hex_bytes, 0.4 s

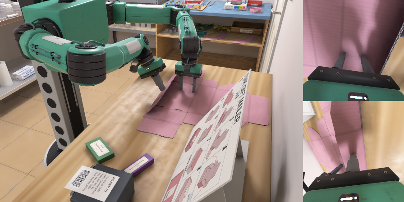R 32 516 916, 46 87 -18, -80 50 33, 0. L 150 552 965, 0 100 0, -92 0 40, 49. Base. Camera 567, -1 54 84, 100 3 0

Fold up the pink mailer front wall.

80B79F85780B7D87D2FFF8008008008008008008BA800800800
